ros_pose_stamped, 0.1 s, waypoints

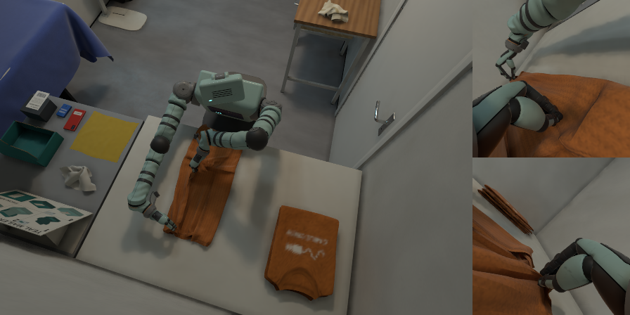R 788 -53 50, 19 57 -80, 30 75 60, 0, tips 13 29 106, 18 41 105, 3 41 107. L 478 -67 15, 9 -3 -100, -95 30 -10, 0, tips 11 -40 102, 18 -39 104, 3 -40 105. Base. Camera 936 275 1315, -40 -11 -91, -29 96 1
right_pose: {position: {x: 0.7880, y: -0.0533, z: 0.0497}, orientation: {x: 0.172, y: 0.933, z: 0.312, w: 0.042}}
right_gripper: {position: 0.0000}
right_thumb: {thumb_x: 0.0126, thumb_y: 0.0295, thumb_z: 0.1056}
right_index: {index_x: 0.0177, index_y: 0.0409, index_z: 0.1051}
right_middle: {middle_x: 0.0034, middle_y: 0.0414, middle_z: 0.1069}
left_pose: {position: {x: 0.4779, y: -0.0671, z: 0.0147}, orientation: {x: -0.591, y: 0.805, z: -0.041, w: 0.029}}
left_gripper: {position: 0.0000}
left_thumb: {thumb_x: 0.0110, thumb_y: -0.0401, thumb_z: 0.1024}
left_index: {index_x: 0.0178, index_y: -0.0385, index_z: 0.1041}
left_middle: {middle_x: 0.0030, middle_y: -0.0396, middle_z: 0.1049}
base: {forward: 0.0000, left: 0.0000, turn_left: 0.000}

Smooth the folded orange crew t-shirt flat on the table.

right_pose: {position: {x: 0.7876, y: -0.0619, z: 0.0338}, orientation: {x: 0.168, y: 0.935, z: 0.309, w: 0.043}}
right_thumb: {thumb_x: 0.0157, thumb_y: 0.0582, thumb_z: 0.0927}
right_index: {index_x: 0.0157, index_y: 0.0241, index_z: 0.0964}
right_middle: {middle_x: 0.0041, middle_y: 0.0306, middle_z: 0.1010}
left_pose: {position: {x: 0.4780, y: -0.0672, z: 0.0135}, orientation: {x: -0.591, y: 0.805, z: -0.040, w: 0.033}}
left_gripper: {position: 0.0002}
left_thumb: {thumb_x: 0.0150, thumb_y: -0.0575, thumb_z: 0.0929}
left_index: {index_x: 0.0159, index_y: -0.0260, index_z: 0.0975}
left_middle: {middle_x: 0.0042, middle_y: -0.0329, middle_z: 0.1005}
base: {forward: 0.0007, left: 0.0000, turn_left: 0.000}
